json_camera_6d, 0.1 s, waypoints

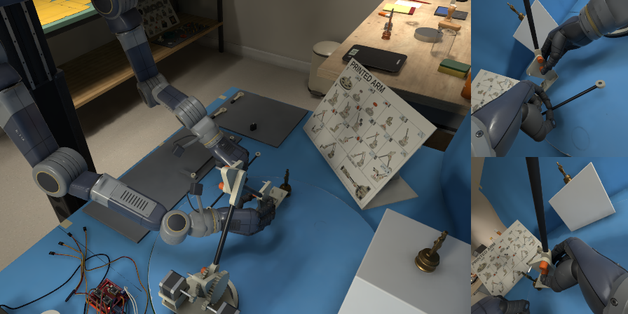R 68 107 951, 53 -39 75, 84 33 -43, 27, tips 15 25 125, 19 67 125, 4 68 125, -12 67 122, -27 69 109. L 2 71 1048, 17 70 70, -81 -30 50, 0, tips 17 -37 106, 20 -53 108, 7 -45 63, -11 -42 56, -22 -42 51. Base. Camera 816, -1 -76 -65
{"right": {"position": [0.068, 0.107, 0.951], "rotation": [0.085, -0.859, -0.504, 0.842, 0.333, -0.425], "gripper": 0.027, "thumb": [0.015, 0.025, 0.125], "index": [0.019, 0.067, 0.125], "middle": [0.004, 0.068, 0.125], "ring": [-0.012, 0.067, 0.122], "little": [-0.027, 0.069, 0.109]}, "left": {"position": [0.002, 0.071, 1.048], "rotation": [-0.558, 0.652, -0.513, -0.811, -0.299, 0.502], "gripper": 0.000, "thumb": [0.017, -0.037, 0.106], "index": [0.020, -0.053, 0.108], "middle": [0.007, -0.045, 0.063], "ring": [-0.011, -0.042, 0.056], "little": [-0.022, -0.042, 0.051]}, "base": [0.000, 0.000, 0.000]}

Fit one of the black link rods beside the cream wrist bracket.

{"right": {"position": [0.067, 0.107, 0.952], "rotation": [0.083, -0.860, -0.503, 0.849, 0.325, -0.417], "gripper": 0.012, "thumb": [0.019, 0.054, 0.115], "index": [0.020, 0.040, 0.114], "middle": [0.004, 0.064, 0.124], "ring": [-0.012, 0.067, 0.122], "little": [-0.027, 0.069, 0.109]}, "left": {"position": [0.000, 0.061, 1.027], "rotation": [-0.654, 0.685, -0.323, -0.685, -0.355, 0.636], "gripper": 0.000, "thumb": [0.018, -0.040, 0.104], "index": [0.020, -0.048, 0.105], "middle": [0.007, -0.045, 0.063], "ring": [-0.010, -0.042, 0.057], "little": [-0.021, -0.041, 0.052]}, "base": [0.000, 0.000, -0.001]}
